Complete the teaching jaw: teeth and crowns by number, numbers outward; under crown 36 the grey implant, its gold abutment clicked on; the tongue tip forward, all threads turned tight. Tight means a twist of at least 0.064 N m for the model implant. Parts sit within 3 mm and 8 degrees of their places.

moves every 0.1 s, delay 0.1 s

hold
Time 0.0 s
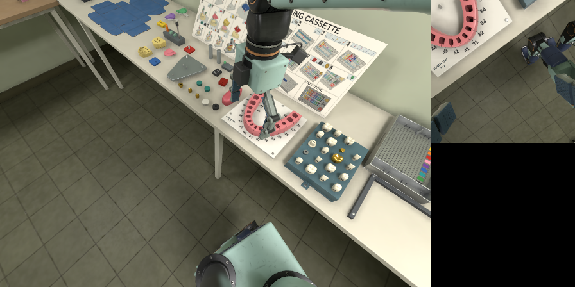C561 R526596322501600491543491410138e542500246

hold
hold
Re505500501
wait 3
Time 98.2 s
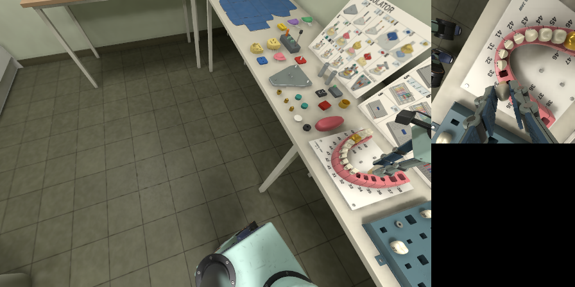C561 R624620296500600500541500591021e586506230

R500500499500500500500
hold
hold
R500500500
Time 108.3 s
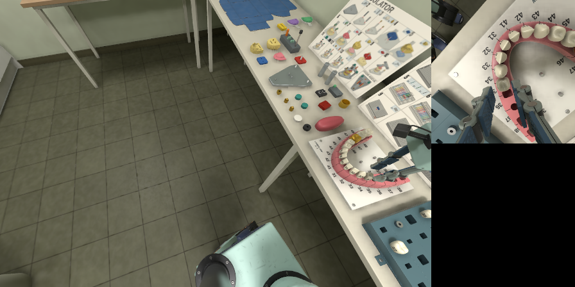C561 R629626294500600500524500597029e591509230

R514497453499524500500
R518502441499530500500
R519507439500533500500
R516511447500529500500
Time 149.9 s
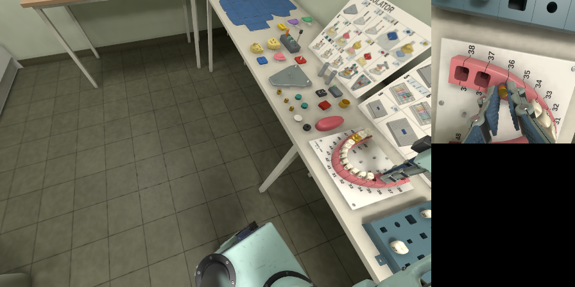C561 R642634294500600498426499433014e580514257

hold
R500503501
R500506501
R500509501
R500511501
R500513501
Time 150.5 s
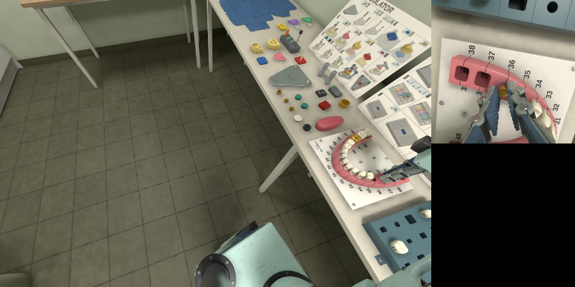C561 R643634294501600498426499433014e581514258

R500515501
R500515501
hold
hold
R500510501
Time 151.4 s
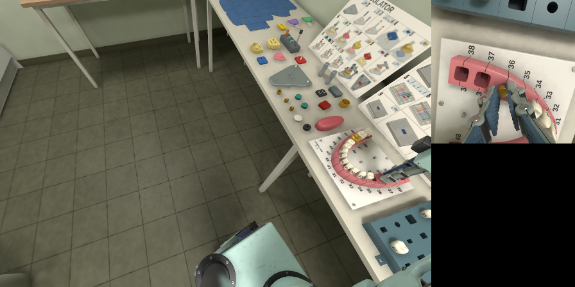C561 R643634294500600498426499433014e581514257

hold
hold
R500499501500500500510
R500499501500500500508
R500499501
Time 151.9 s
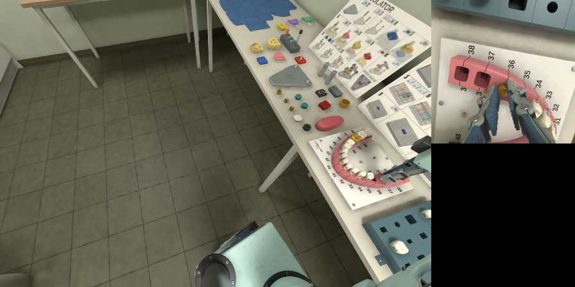C561 R642634294500600498426499433018e581514257

hold
R500497500
R500492500
R501485500
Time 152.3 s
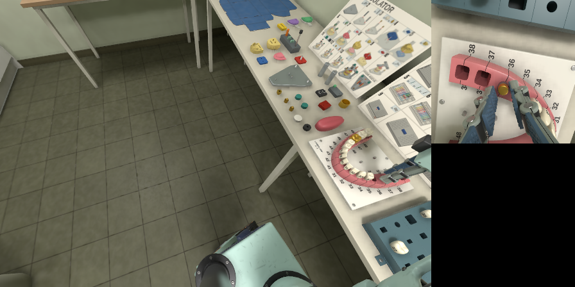C561 R642633294500600498426499433022e580514257

R501479499
R503479496500502500511
R507484490500505500500
R517491478500510500500
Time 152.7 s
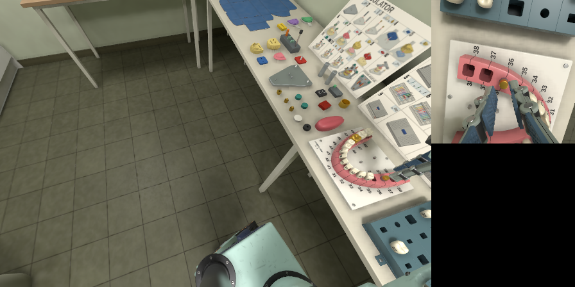C561 R644625293501600498424499435024e578511255

R528497464500516501500
R536502455501521501500
R538507453501522500500
R531511460500519499500
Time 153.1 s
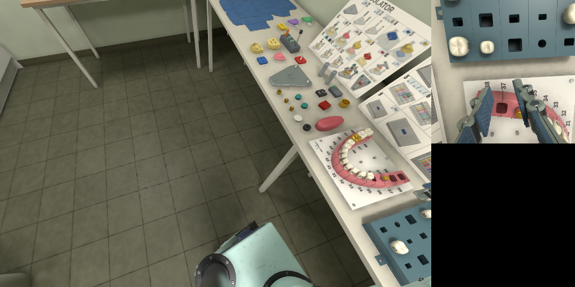C561 R656624277499600499410499456033e583512251

R521514472500513499500
R512513485500507499500
hold
hold
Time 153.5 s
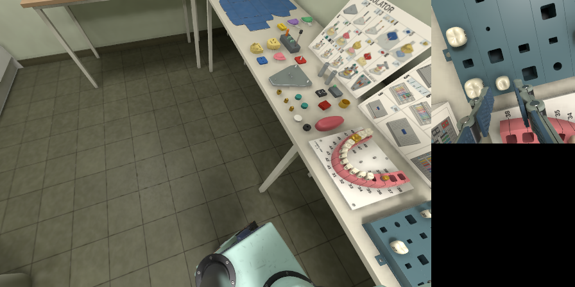C561 R664629267500600500404500472033e589515250

hold
R500500500500500500500
R500502500
R500511500
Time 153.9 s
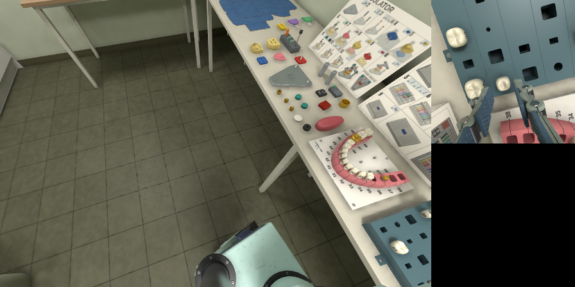C561 R664629267500600499404500472033e590515250

R500520500
R501521500
R500516500
R499510500
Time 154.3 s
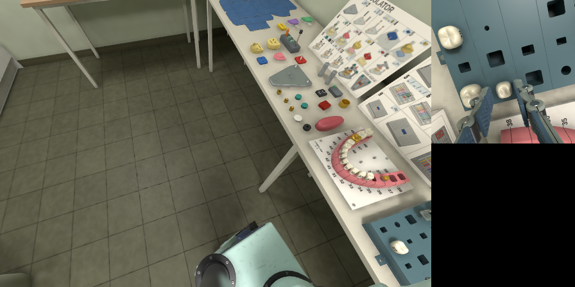C561 R664636267500600499404500472033e592517251

R500505500500500500486
R500502499
hold
R500500500
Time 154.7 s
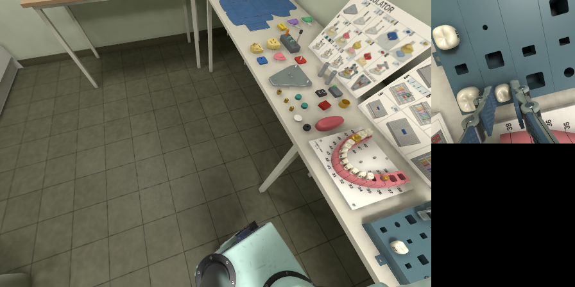C561 R664638266500600499404500472024e593519252

hold
R500500500500500500495
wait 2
R500491500
R500480500
R500468500
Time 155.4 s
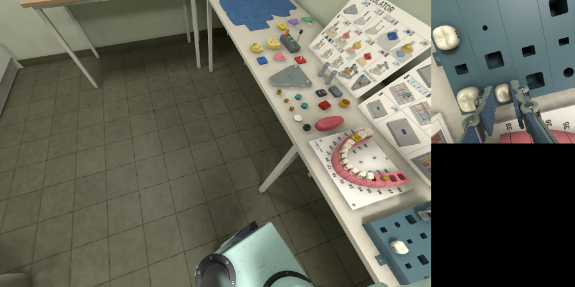C561 R664637266500600499404500472023e592518251

R499462501500499500500
R495462505500494500500
R489467510500487500500
R478479521500475501500
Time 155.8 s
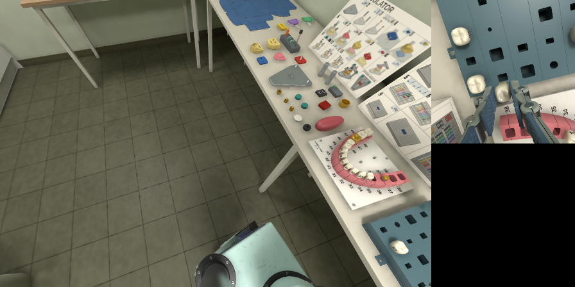C561 R663622267500600500405500468023e587512248

R469489530499463501500
R464497536499457500500
R462501536500456500500
R463505535500457501500
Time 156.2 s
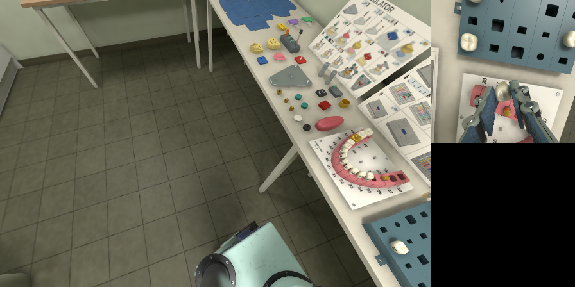C561 R651616279500600499432500427023e579508246

R465507533501459501500
R474510525500469501500
R484510515500482500500
R493507507501492501500
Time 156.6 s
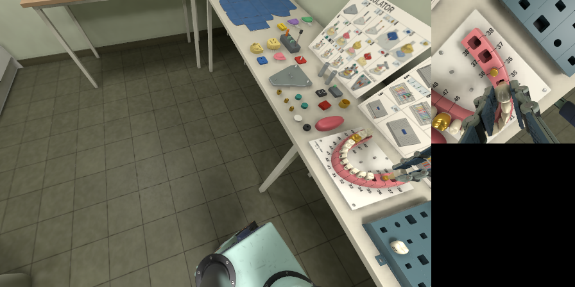C561 R637619292500600499483499402023e575506247

hold
hold
R500500500500500500500
R500500500
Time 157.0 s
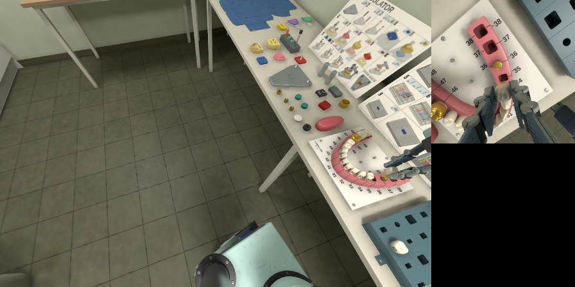C561 R635621294499600500490500401023e575507247

R500506500
R500517500
R500525500
R500525500
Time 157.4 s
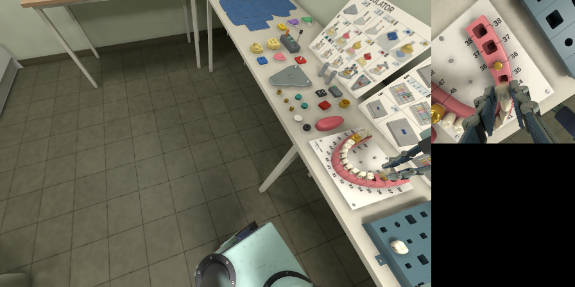C561 R635624294500600500490500401023e576508249

R500522499
R500517500
R500512500
R500507500
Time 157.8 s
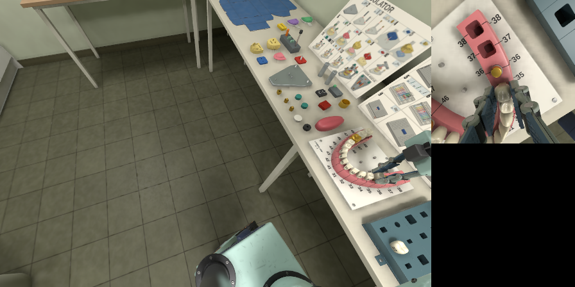C561 R635634294500600500490499401023e580510252

R500504500
hold
hold
R500500500
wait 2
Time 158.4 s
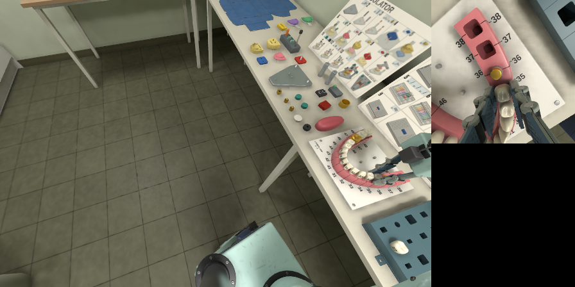C561 R635635294500600500490500401023e580511252

hold
R500500500500500500510
R500500500500500500507
hold
hold
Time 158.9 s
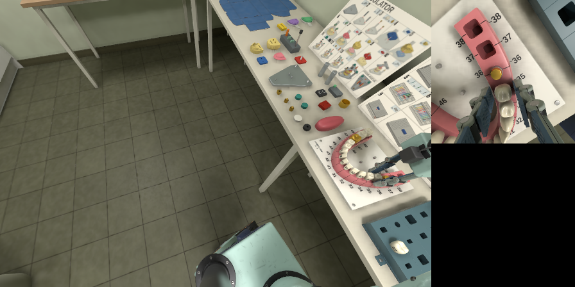C561 R635635294500600500490500401031e580511252

R500498500
R500492500
R500484500
R500476500
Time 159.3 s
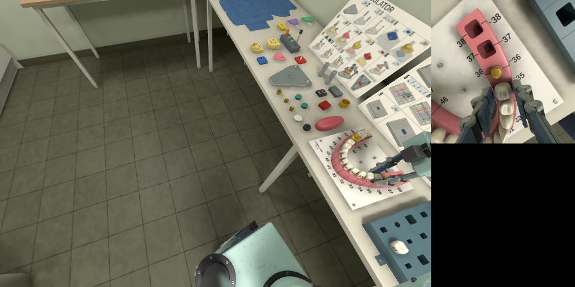C561 R635633294500600500490500401030e580511252

R503474498500502500511
R510480494500507500500
R520488488500516500500
R535494479500529500500
